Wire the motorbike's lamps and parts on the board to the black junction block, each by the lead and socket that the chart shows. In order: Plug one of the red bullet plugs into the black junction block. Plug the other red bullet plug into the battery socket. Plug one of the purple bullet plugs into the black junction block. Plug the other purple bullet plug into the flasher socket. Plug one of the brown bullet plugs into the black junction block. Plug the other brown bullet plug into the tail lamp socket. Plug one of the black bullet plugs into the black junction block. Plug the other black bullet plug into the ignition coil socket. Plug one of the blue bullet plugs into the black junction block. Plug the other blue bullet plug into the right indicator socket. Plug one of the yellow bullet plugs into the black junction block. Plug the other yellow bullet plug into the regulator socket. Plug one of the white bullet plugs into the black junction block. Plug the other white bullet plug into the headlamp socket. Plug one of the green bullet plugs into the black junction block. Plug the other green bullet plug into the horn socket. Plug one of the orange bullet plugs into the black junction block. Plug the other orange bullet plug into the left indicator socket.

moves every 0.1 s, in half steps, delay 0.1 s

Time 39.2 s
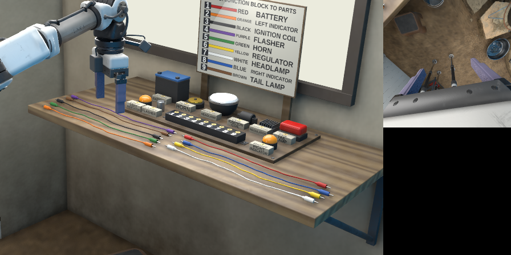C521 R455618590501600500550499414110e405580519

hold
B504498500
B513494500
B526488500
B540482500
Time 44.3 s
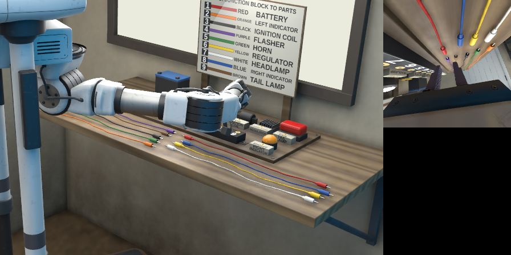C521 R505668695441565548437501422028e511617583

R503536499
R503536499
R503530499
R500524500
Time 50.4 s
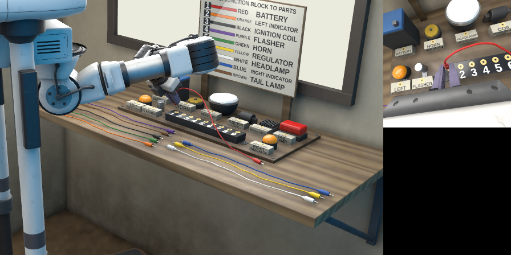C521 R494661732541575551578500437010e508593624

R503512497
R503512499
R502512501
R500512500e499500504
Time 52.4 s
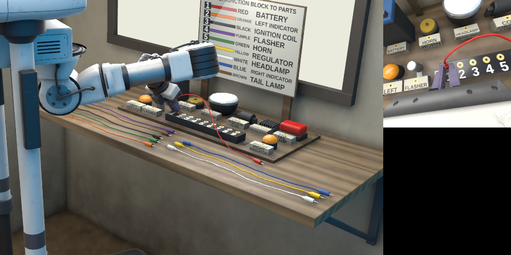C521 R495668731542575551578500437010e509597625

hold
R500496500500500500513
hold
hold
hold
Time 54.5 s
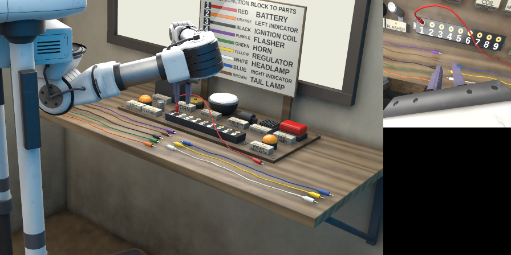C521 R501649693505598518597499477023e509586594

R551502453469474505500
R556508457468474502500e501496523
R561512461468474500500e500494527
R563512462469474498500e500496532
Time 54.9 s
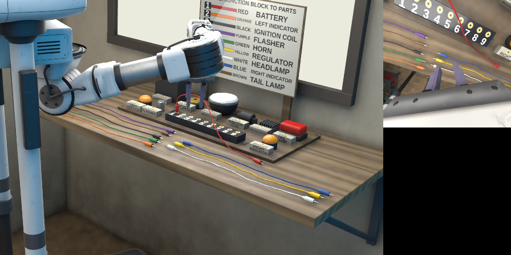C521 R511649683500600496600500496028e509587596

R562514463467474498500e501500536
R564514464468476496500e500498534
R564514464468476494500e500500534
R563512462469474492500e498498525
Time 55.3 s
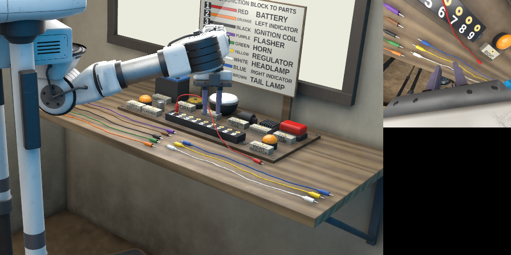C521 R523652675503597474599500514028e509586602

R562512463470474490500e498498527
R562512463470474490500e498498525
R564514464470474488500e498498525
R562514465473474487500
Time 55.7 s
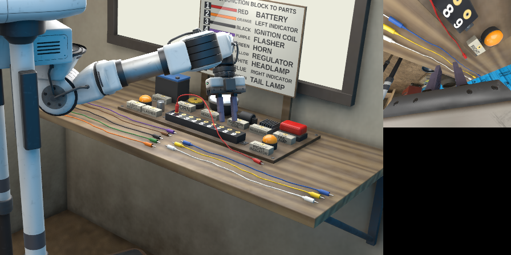C521 R536654668514588456595500531028e509586608

R562516465473474487500
R560520465471474484500
R555532465471474484500
R547548467476476484500e503514511
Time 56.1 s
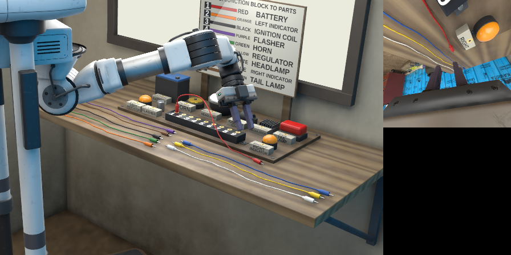C521 R549658660531576443588500548028e509587611

R537558470480480485500e505522510
R524552478485484489500e504520506
R513540487490490492500e504518506
R506520494
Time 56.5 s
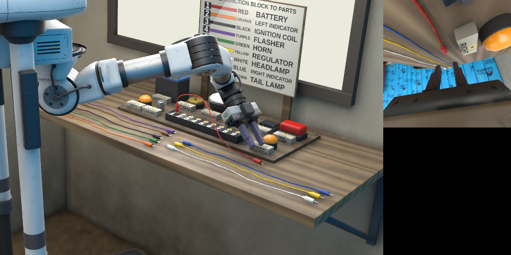C521 R557668654546563438580501560028e510591613

R503506499499498497500
R500500500
hold
R500502500502500501491
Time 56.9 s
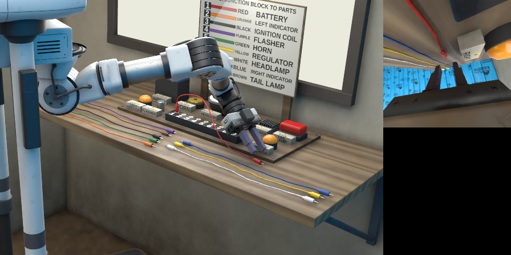C521 R557671654549561438578500562028e510592614

R500512500
R500522500
R500530500
R500528500
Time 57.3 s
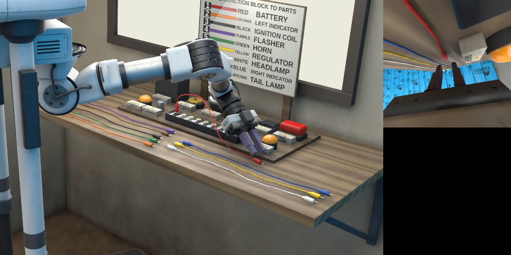C521 R557673654549562438578500562019e510593614

R500522500
R500516500
R500512500
hold
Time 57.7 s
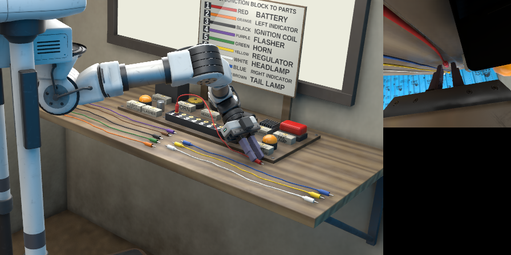C521 R557677654549562438578500562019e511597614

hold
R500500500500500500480
hold
hold
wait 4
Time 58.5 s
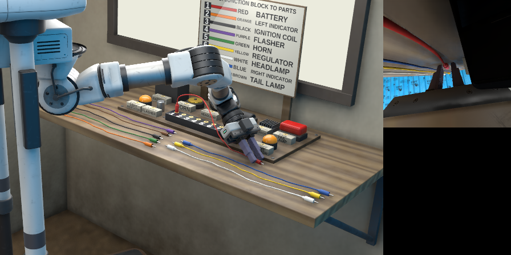C521 R557678654549562438578500562019e511597614

hold
hold
hold
R497484503501502503500
R496468507503504503500e496478501
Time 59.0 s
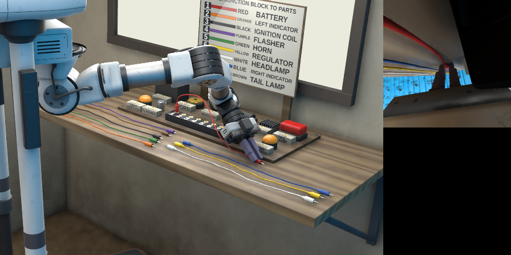C521 R557678654549562438578500562010e511597614

R493442515507508504500e492464499
R488428525510510508500
R477420545515516511500
R468424561519520512500
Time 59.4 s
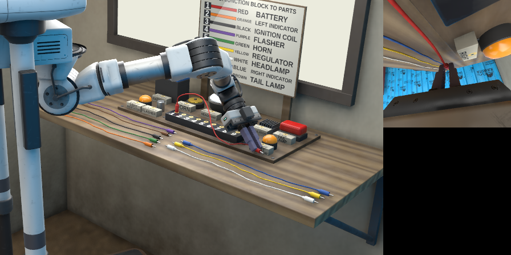C521 R556668657544566439581500558010e510591614

R458430577523524514500e489482534
R454434582525524514500e488484542
R453436586527526513500e487486540
R452436583527526513500e488490538
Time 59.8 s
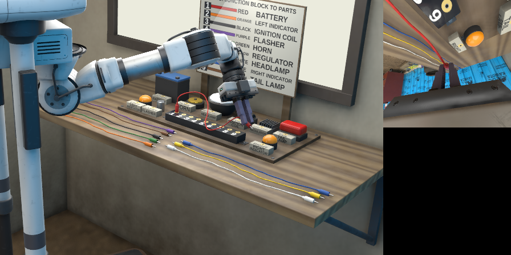C521 R548653671528578445589500545010e508587620

R452438583528526511500e488490538
R452438583529524509500e486490536
R454438584529524507500e484488535
R453438581529526507500e483486534
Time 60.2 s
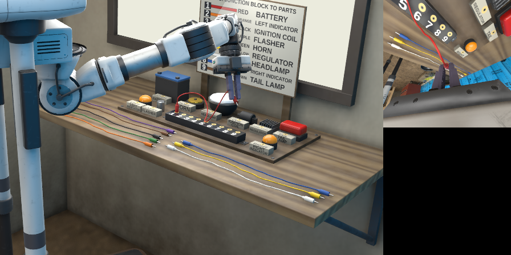C521 R539640688513590458596500528010e505585627

R453442581529526507500e483486532
R453446581530526505500e484486529
R450454583530526504500e486488525
R449464585531526502500e487490521
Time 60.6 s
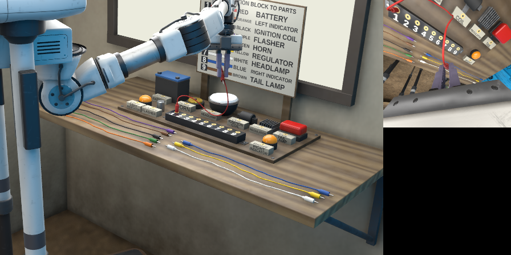C521 R529628705502597476599500510010e501582634

R448474584530524499500
R448482584530524499500
R445492585530526497500
R444502587530526497500e492498512
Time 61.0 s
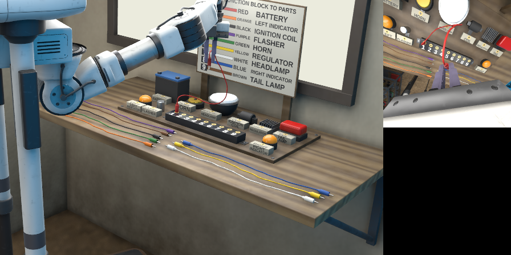C521 R519622722500600496600500492010e499581638

R444510587531526495500e493502515
R442516586530524493500e498520518
R440522588530524491500
R442524588528526490500
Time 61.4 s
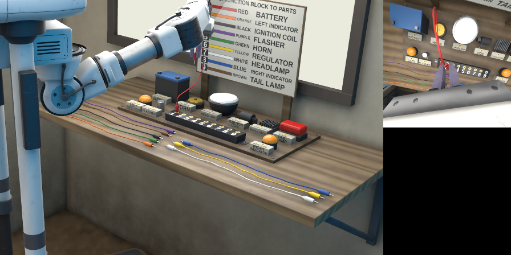C521 R507624740505598517597500474010e498583642

R440524588529526488500
R440524588529526488500e476504541
R439524590528524486500e468502546
R440526588528524486500e461502555
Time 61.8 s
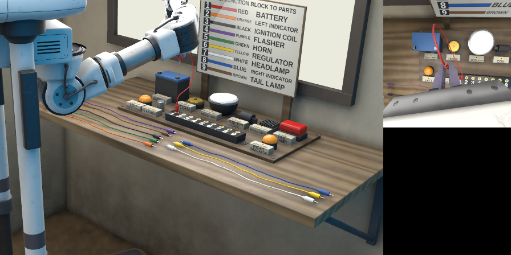C521 R495629758517593534590500457010e494585649

R442538582526524483500e459508556
R450556570525524483500e459516554
R467580544519520485500e474528540
R486598517514514490500e493536521
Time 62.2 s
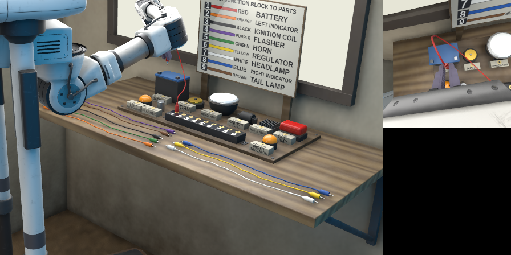C521 R483636775533583546582500442010e486587661

R502602501506508494500e506542508
R501592498e503538509
R500572500
R500550500500500500500
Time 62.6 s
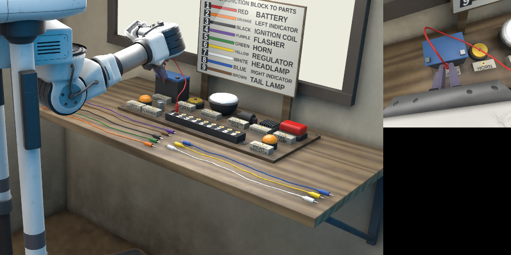C521 R482655777540578548577500437010e485595664

R501526498
hold
R500500500
hold
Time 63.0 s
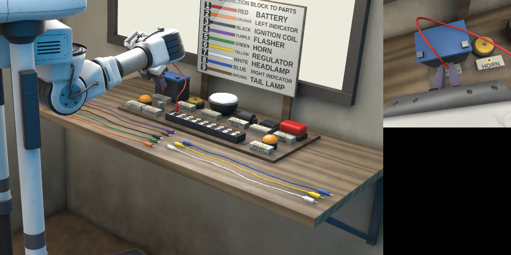C521 R482662777540578548577500437010e486598665

hold
R500504500503500499500
R502508501
R502510501503500499500
R502510501
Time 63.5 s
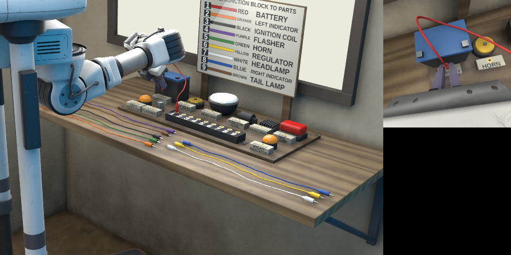C521 R482663777540577549577500437010e486599665

R500512500501500498500
R500514500
R500514500
R500512500
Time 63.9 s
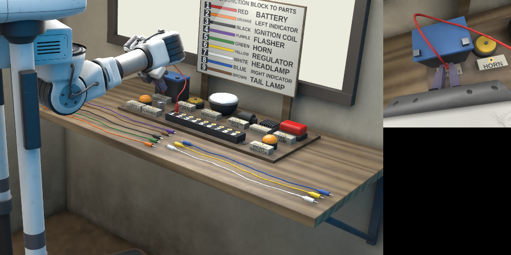C521 R482665777541577550577500437010e486600665

R500516500
R502518501
R502518501
R502518501
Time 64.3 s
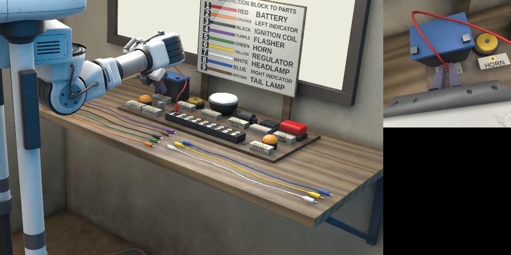C521 R482667777541576550577500437010e486601665

R502522501e497502503
R502524501e496504505
R502524501
hold
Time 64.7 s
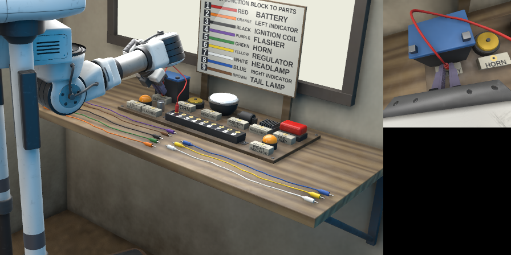C521 R482668777541576550577500437010e486601666

R502512501
R502506501
R502502501
R502496501
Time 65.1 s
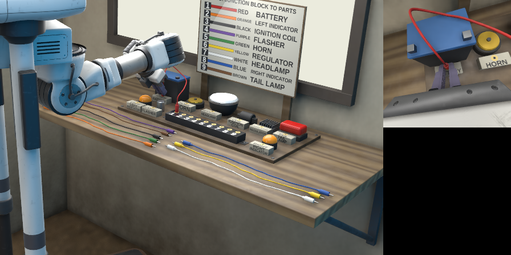C521 R482669777541576550578500437010e486602666

hold
hold
R500496500500500500513
hold
hold
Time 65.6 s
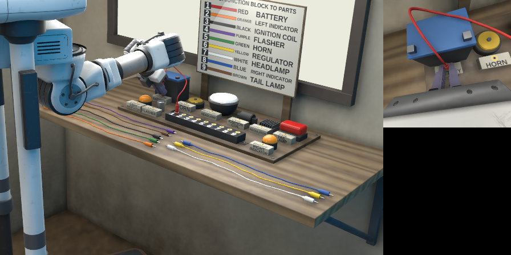C521 R482669777540577549578500437010e486602666

hold
R500498500
hold
R499496497
R491486489
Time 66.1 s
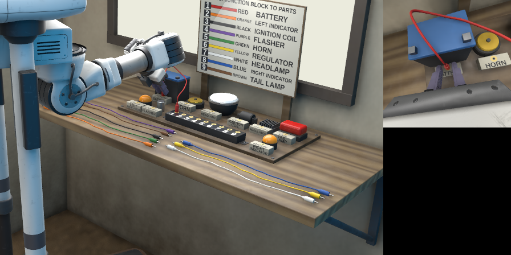C521 R482668777541577549578500437023e486601666

R485466481497498501500
R477444474494492504500e511460478
R478424472491486510500e513450473
R483408475484480512500e511452472
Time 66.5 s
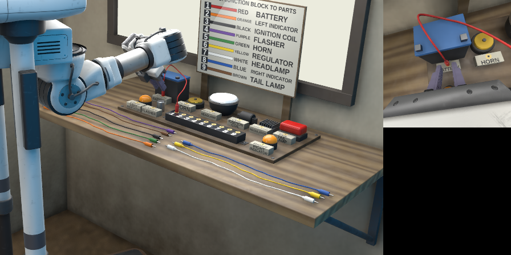C521 R479662774539578549579499439023e487597663

R488406477479474514505e507462477
R492420472474472515500e506472481
R493442462474472515500e508482482
R495464452473472512500e513492479
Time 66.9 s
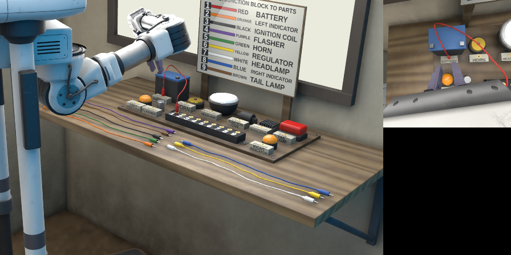C521 R476644768524587543588499452029e489589658

R498480442474472510500e516496478
R499490439474472510500e515498480
R500494437472472508500e512498481
R500496437470472507500e509498486
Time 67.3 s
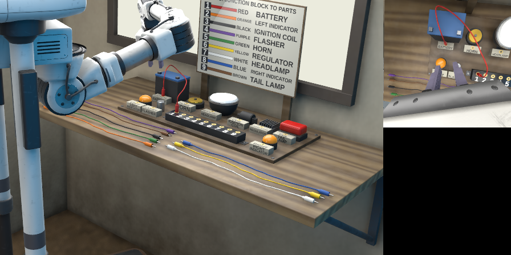C521 R475638757509595530596500471028e492587653

R498496436471472505500
R500494437472472503500
R500494437472472503500
R500494437470472501500
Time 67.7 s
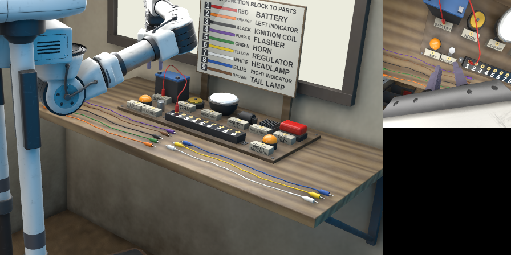C521 R475637744502599512600499490028e494587651

R501496439471472499500
R502498442472472497500e496490501
R505504445470472496500e493488502
R508508448470472495500
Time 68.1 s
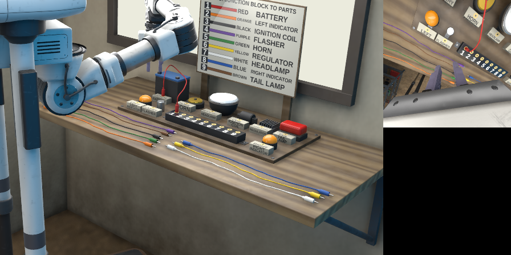C521 R475636732501600492599500510028e494586650

R511514453470472495500
R516520457473472493500
R519526462473472491500
R524532466474472489500
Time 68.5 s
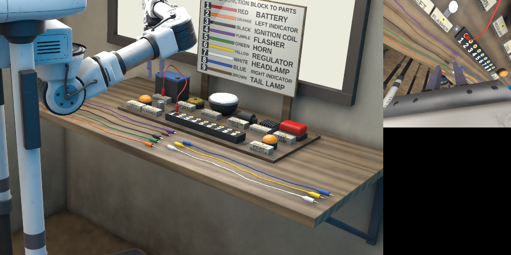C521 R477639722508596473595500530028e493585651

R526538471473472487500
R530542474473472487500e486496517
R530544478475472486500e479484519
R532544479478472484500e484492516
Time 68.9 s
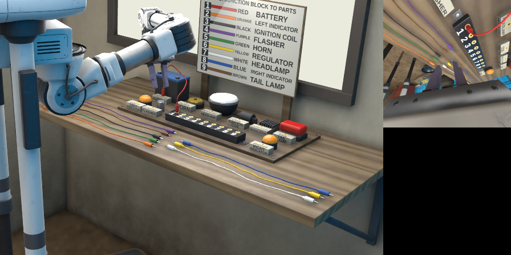C521 R483646716523588458587500548028e492587654

R530548478478472482500e491508516
R528554478478472482500e495518515
R524560476478472482500e495522515
R518566476481474481500e494526519
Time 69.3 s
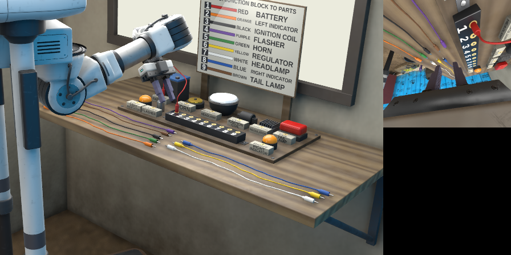C521 R489656711541577451576500565028e490587657

R511564480485478482500e484510522
R505552485489484488500e481498521
R501534490494488492500
hold
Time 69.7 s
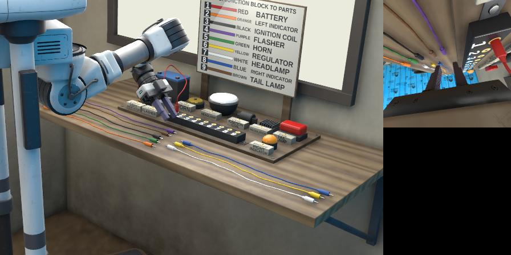C521 R491669707557566451565500576028e487590661

R501506498
hold
hold
R500510500500500500491
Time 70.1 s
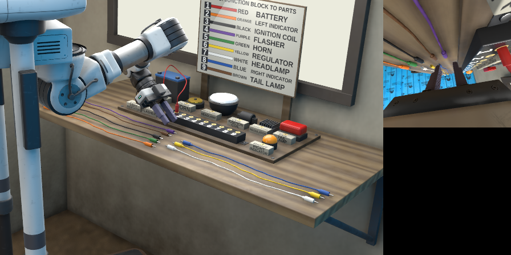C521 R492671706559564452563500578028e487591662

R500522500
R499528502
R499526502
R500522500
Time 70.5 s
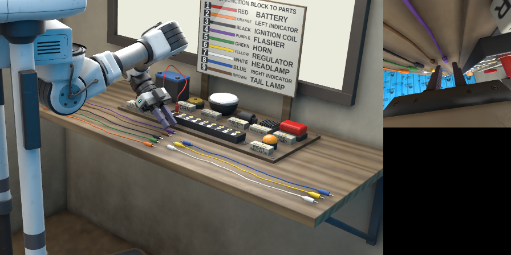C521 R492675707559564452563500577020e487593662

R500518500
R500512500
R500506500
hold
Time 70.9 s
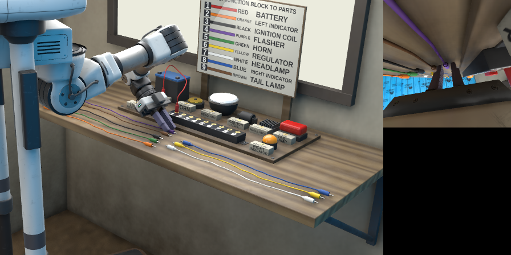C521 R491678706559564452563500578019e487596663

R500500500500500500480
hold
hold
hold
hold
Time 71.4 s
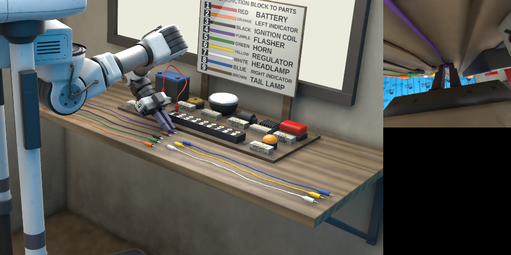C521 R491678706559564452563500578011e487596663

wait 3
R500492500501504503500
R502480501504508506500e506484489
R504464501509514511500e511472478
R504454501514520515500
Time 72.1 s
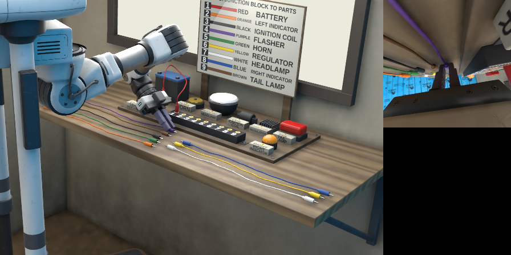C521 R492677707557566451565500576010e487595662

R503454499517524518500
R502458494519526519500
R502464488522528518500
R503466484522528516500
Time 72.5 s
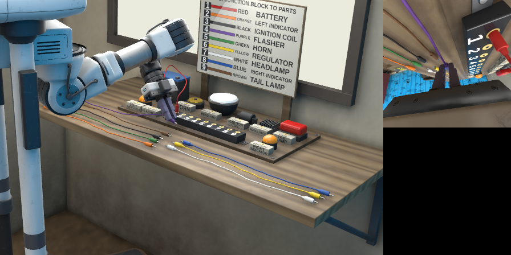C521 R492668706541577452576500565010e492589655

R503468484522528516500e527474442
R501470484524528516500
R501470484525528514500
R502470482525528512500
